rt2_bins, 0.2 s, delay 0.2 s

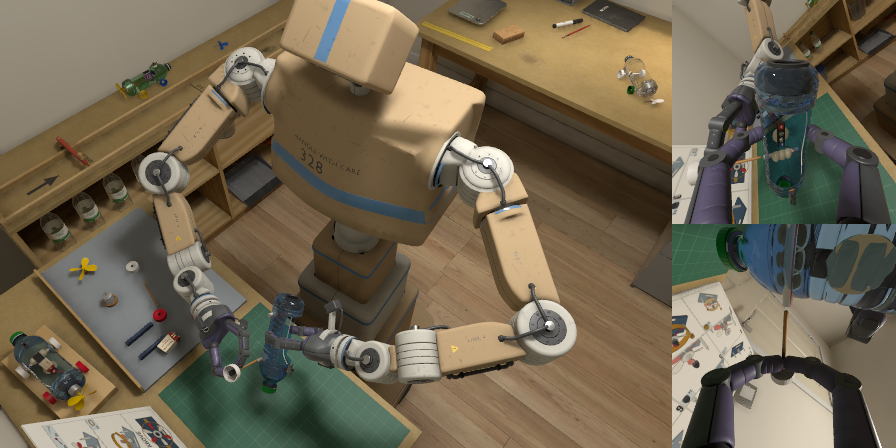R 515 62 180, 40 91 14, -69 20 69, 0, tips 0 -8 131, 0 7 131. L 407 77 162, 5 -89 -46, -75 27 -61, 45, tips 0 33 145, 0 -29 146. Base. Camera 710 410 1087, -50 -34 -79, -56 83 0

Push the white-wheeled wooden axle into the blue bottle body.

0 127 128 127 128 128 128 255 128 128 128 128 128 128 128 128 128 128 128 128 194 128 128 128 128 128 128 128 128 128
